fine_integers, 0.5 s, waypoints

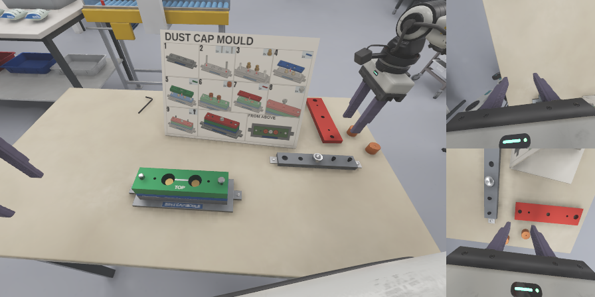R 494 -465 75, 0 1 -100, 97 -24 -1, 56. L 380 339 131, 0 0 -100, 97 -24 0, 70. Base. Camera 145 -13 466, 62 -11 -77, -18 -98 0
49380,-46481,7518,-24661,-19342,-9,5566,37975,33925,13084,24696,19356,-16,6952,0,0,0

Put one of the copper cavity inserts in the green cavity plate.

50624,-51064,5946,-24730,-19411,26,5566,37994,33931,13124,24698,19360,-16,6952,-24,0,-1
